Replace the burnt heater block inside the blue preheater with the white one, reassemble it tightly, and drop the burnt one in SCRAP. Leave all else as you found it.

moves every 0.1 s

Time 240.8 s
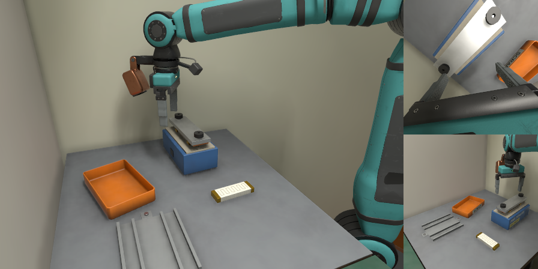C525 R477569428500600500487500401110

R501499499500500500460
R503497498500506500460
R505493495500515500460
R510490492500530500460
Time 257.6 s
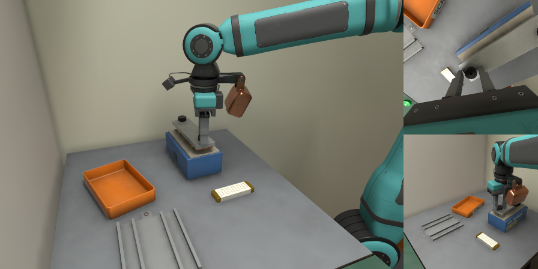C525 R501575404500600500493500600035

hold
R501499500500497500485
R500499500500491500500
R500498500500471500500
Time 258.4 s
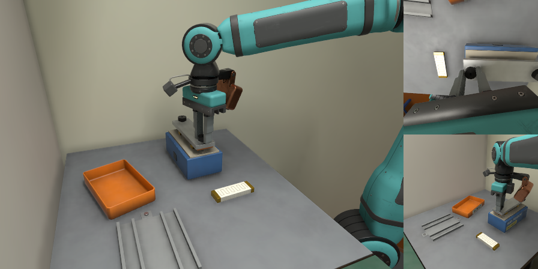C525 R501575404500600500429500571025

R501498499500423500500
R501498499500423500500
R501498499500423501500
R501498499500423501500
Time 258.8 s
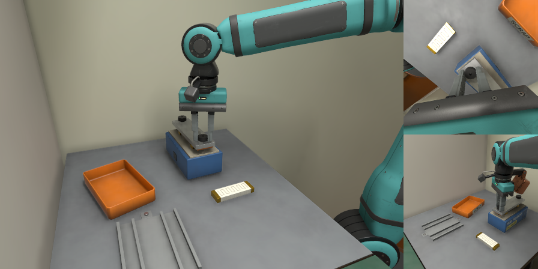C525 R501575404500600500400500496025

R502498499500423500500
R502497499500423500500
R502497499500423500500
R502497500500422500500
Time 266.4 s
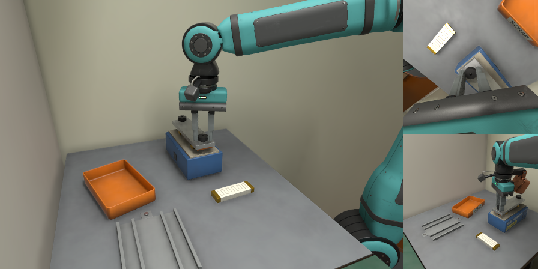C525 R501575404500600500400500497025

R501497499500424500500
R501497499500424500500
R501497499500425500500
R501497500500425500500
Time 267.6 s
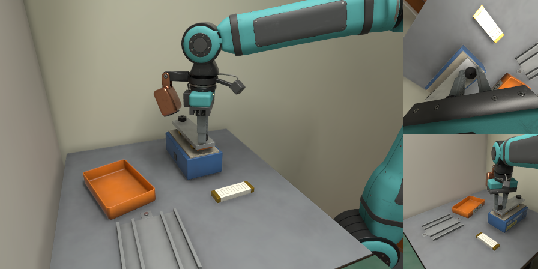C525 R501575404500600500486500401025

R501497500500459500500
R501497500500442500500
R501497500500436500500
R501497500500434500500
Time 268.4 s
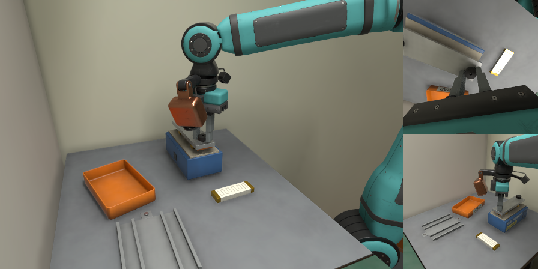C525 R501575404500600500588500453025

R501497500500432500500
R501497500500433500500
R501497500500433500500
R501497500500433500500
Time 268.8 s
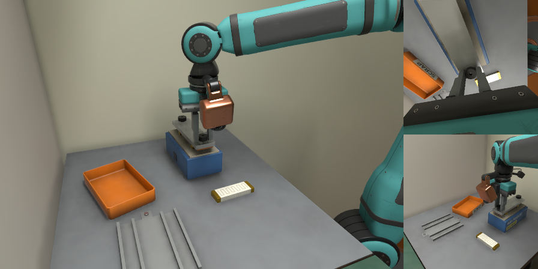C525 R501574404500600500597500525025

R501497500500432500500
R501497500500432500500
R501497500500436500500
R501497500500453500500
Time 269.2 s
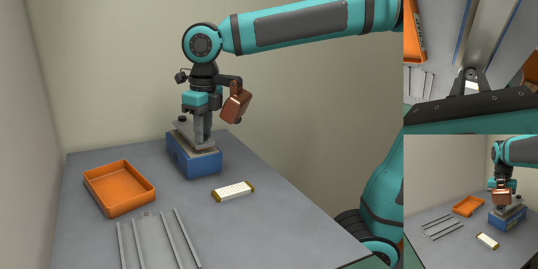C525 R501574404500600500549500587025

R501497500500473500500
hold
hold
hold
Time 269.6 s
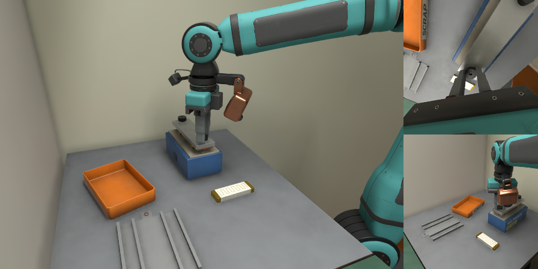C525 R501574404500600500535500594025

hold
R501499500
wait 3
R501498500500503500511
R501497500500509500500
R501497500500528500500
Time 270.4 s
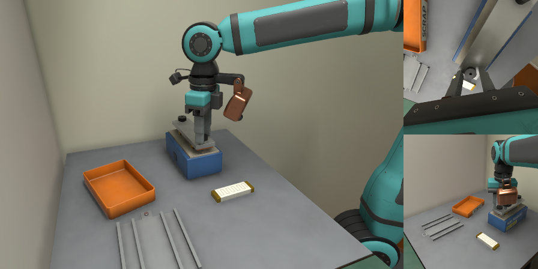C525 R501574404500600500540500592036

R501498500500549500500
R501499500500565500500
R501500500500573501500
R501500500500575501500
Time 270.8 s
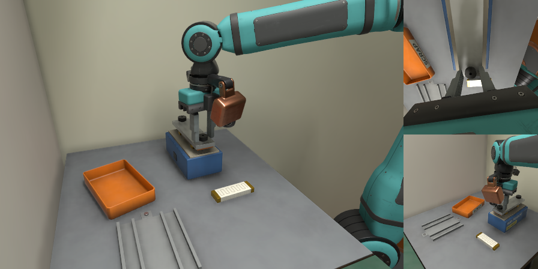C525 R501574404500600500588500547036

R501500500500576501500
R501500500499577500500
R501500500499577500500
R501499500500577500500
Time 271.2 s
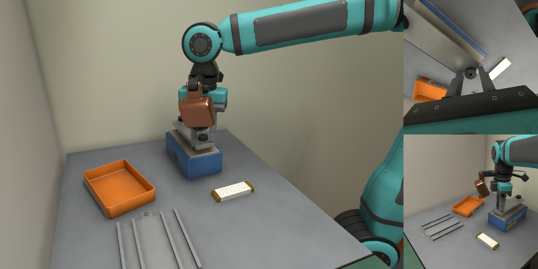C525 R501574404500600500597500477036

R501499500500577500500
R501499499500577500500
R501500499500577501500
R501500500500576501500
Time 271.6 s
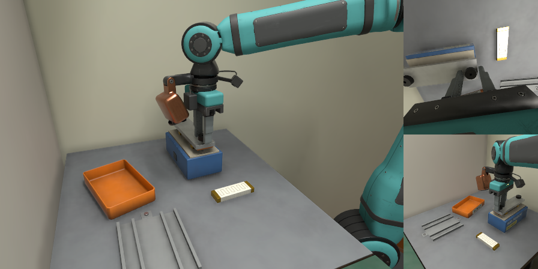C525 R501574404500600500539500408036

R501499500500573500500
R501499500500553500500
R500499500500531500500
hold
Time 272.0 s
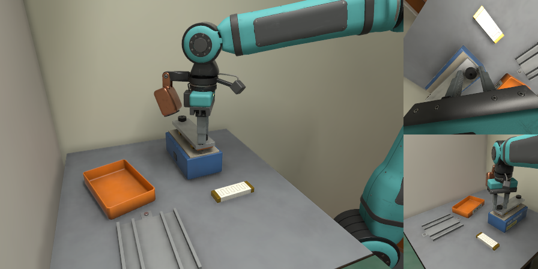C525 R501575404500600500486500401036

hold
hold
hold
R501499500500497500484
R501499500500491500500
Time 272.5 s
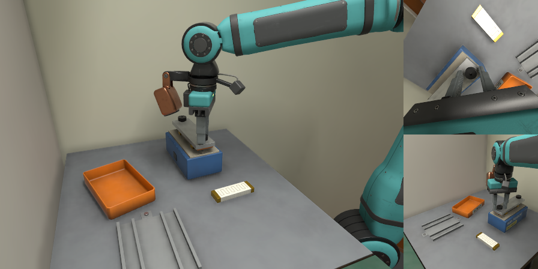C525 R501575404500600500483500401032

R501499500500472500500
R501499500500451500500
R501499500500435500500
R501498500500427500500
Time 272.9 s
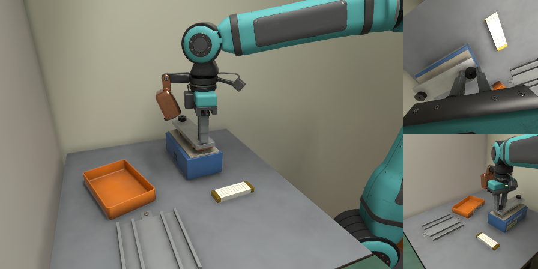C525 R501575404500600500524500403025

R501498500500424500500
R501498500500423500500
R501498500500423500500
R501499500500423500500
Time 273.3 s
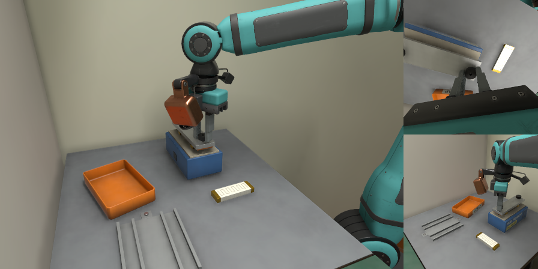C525 R501574404500600500588500452024

R501499500500423500500
R501499500500423500500
R501498500500424500500
R501498500500424500500
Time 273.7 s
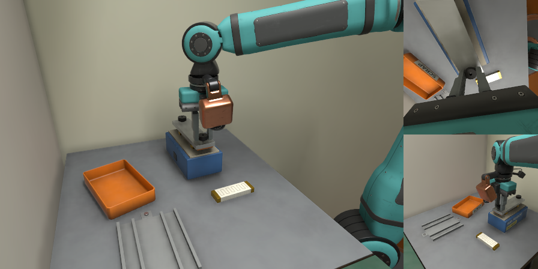C525 R501574404500600500595500532024

R501498500500424500500
R501498500500427500500
R501499500500446500500
hold
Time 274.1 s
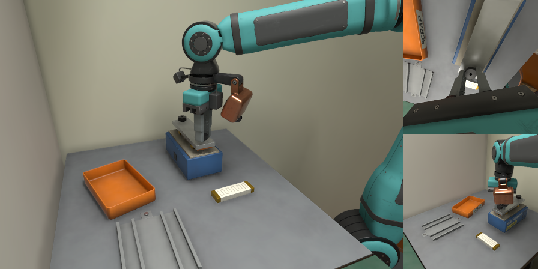C525 R501574404500600500545500589024

R501499500501487500500
hold
hold
hold
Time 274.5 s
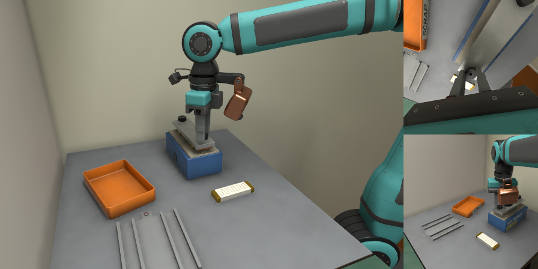C525 R501574404500600500534500594024

R500491499500502500500
R497483498500505500500
R486474494500515500500
R474470489500527500500
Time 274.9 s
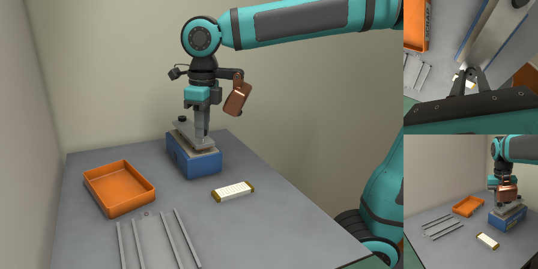C525 R501571404500600500537500593024

R461477484499541500500
R455489481499551500500
R456508482499558501500
R462525484500562501500
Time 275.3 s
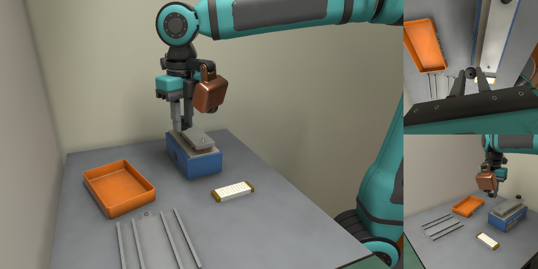C525 R487566398501600500578499563024

R471539488500564501500
R480548491500564501500
R486554494500564501500
R491558496500562501500
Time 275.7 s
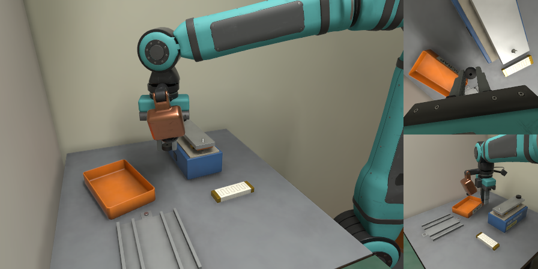C525 R479577395500600500600500507024

R495556497500553501500
R498551498500541501500
R500540499500526500500
R501529500500514500500
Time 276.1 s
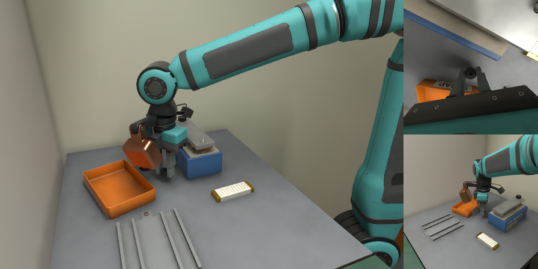C525 R477594394500600500588500453024

R501517500
hold
R501502500
hold
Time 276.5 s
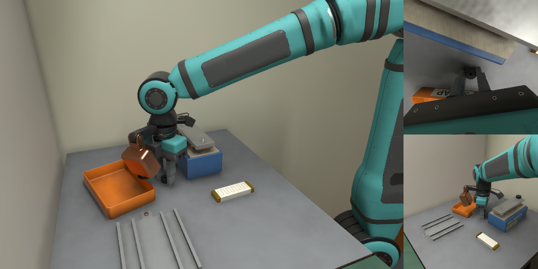C525 R477600394500600500584500446024

hold
R501499500
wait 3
R501499500500500500519
hold
hold
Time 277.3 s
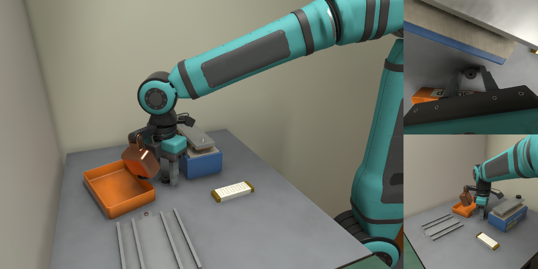C525 R477600394501600500584500446043

hold
R501495500
R501487500500502501500
R501474502500507501500
R502458507500517501500
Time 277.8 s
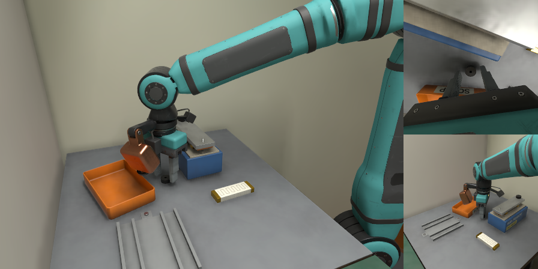C525 R477597394500600500583500444043

R503446515500529500500
R506438527500542500500
R508439538500552500500
R510446548500559500500
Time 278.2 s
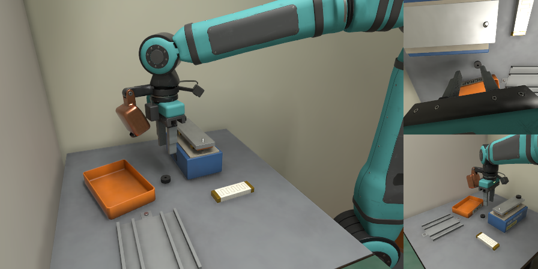C525 R479578403500600500549500413043

R511455557500561500500
R513464564500562500500
R514473568500560500500
R515484569500554500500
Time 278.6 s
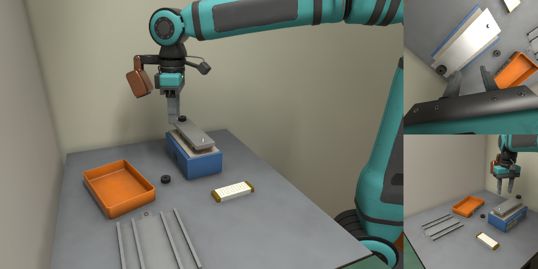C525 R482567422500600499485499401043

R513494563501544500500
R510504550501531500500
R507508534501520500500
R505508518
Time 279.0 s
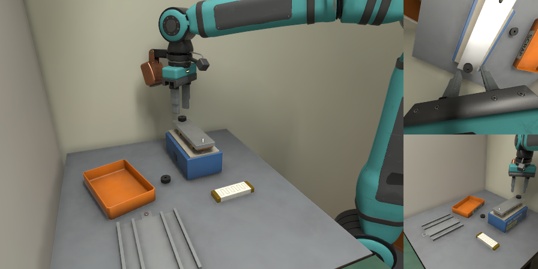C525 R485567437500600499452499412043

R503504508
hold
hold
hold
R500508499
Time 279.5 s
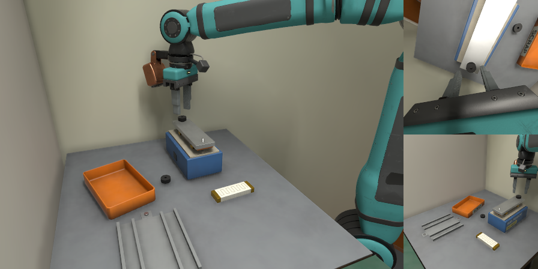C525 R486568439500600500450500413043

R500515499
R500520499
R501519499
R501513499
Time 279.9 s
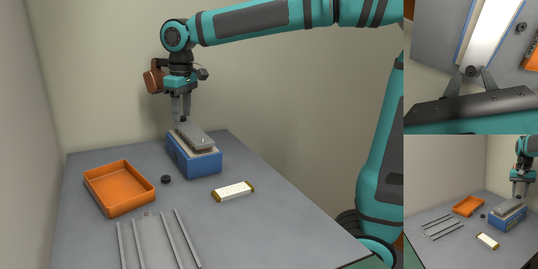C525 R486573439500600500450500413043

hold
hold
hold
hold
R501499500500500500473
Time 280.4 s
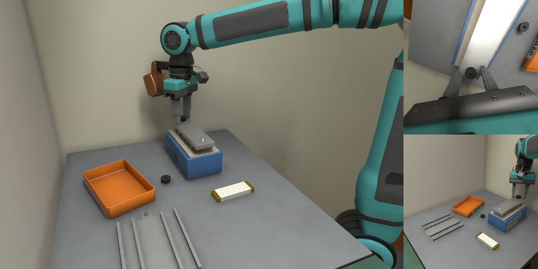C525 R486575439500600500450500413043

hold
hold
hold
R501499500500499500500
R501499500500496500500
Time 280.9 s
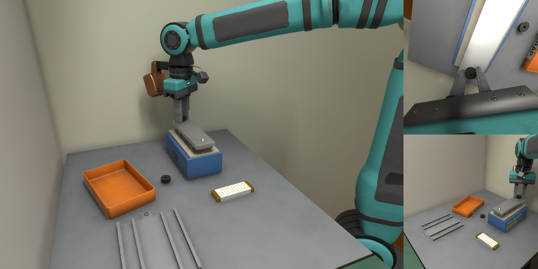C525 R486575439500600500450500413025

R501499500500483500500
R501499500500464500500
R501499500500446500500
R501499500500436500500
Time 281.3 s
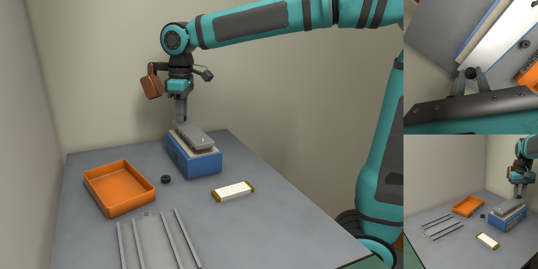C525 R486575439500600500486500401025

R501499500500431500500
R501499500500430500500
R501499500501430500500
R501499500501430500500
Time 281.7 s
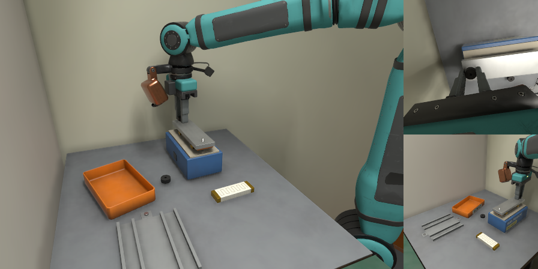C525 R486575438500600500557500418025

R501499500500430500500
R501499500500430500500
R501499501500430500500
R501499501500430500500
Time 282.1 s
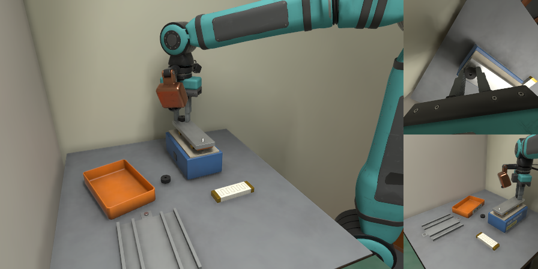C525 R486575438500600500598500479025

R501499501500430500500
R501499501500430501500
R500499501500430501500
R500499501500430501500
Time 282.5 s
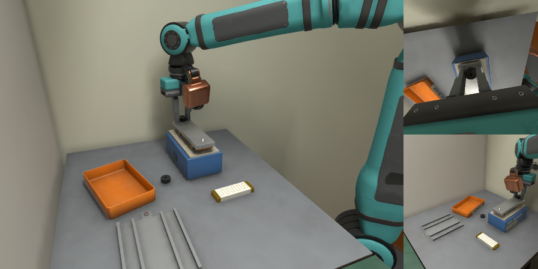C525 R486575438500600500585500552025

R500499501500442501500
R500499501500462501500
hold
hold
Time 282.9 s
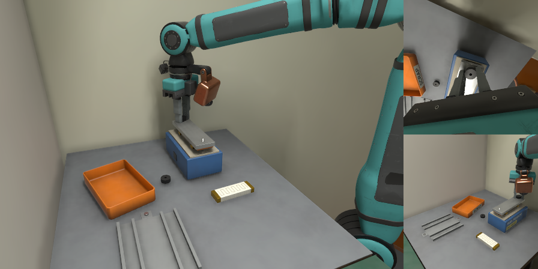C525 R486575438501600500557500582025

hold
hold
hold
R501499500500500500500
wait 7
R500499500500503500511
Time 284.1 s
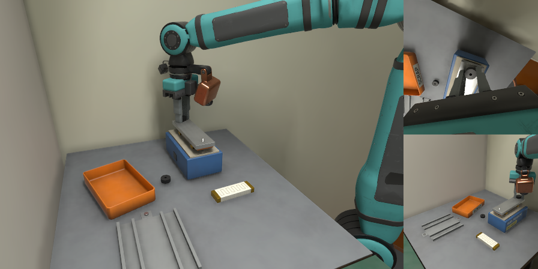C525 R486575438501600500555500583025

R500499500500509501500
R500499500500528501500
R500498500500549501500
R501498500500565500500
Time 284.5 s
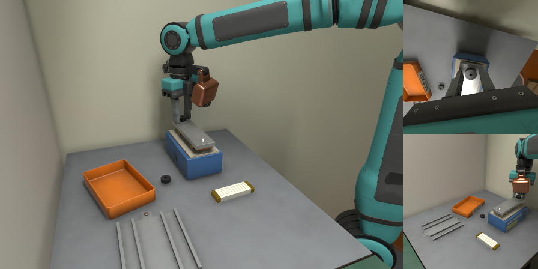C525 R486575439500600500573500568036

R500499500500572500500
R501499500500574500500
R501499499500575500500
R501499499500575500500
